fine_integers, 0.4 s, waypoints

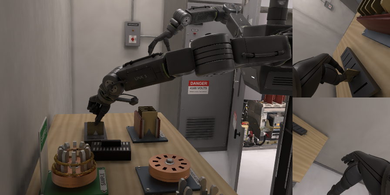R 467 -325 1130, 0 0 -100, 100 0 0, 81, tips 13 -10 103, 18 89 104, 3 90 105, -11 90 102, -24 88 86. L 666 163 923, 34 4 -94, -36 93 -9, 0, tips 13 -34 104, 14 -45 105, 5 -37 54, -8 -34 49, -18 -33 44. Base. Camera 451 1049 1220, 5 -97 -22, -100 -6 4
46658,-32543,112980,-22193,-22203,17,8060,1254,-1035,10329,1775,8898,10427,331,8962,10528,-1055,8990,10218,-2367,8784,8576,66605,16338,92272,-5323,27361,-319,0,1320,-3370,10408,1449,-4473,10514,547,-3675,5424,-785,-3378,4917,-1773,-3285,4444,0,0,0

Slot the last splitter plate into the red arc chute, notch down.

46633,-32527,112998,-22202,-22210,18,8060,1252,-1034,10330,1776,8897,10428,330,8961,10529,-1056,8989,10218,-2368,8783,8577,63673,12045,98444,-5326,27370,-322,13,1389,-4215,10105,1553,-3673,10206,546,-3758,5311,-882,-3549,4711,-1789,-3462,4291,5,-2,-2
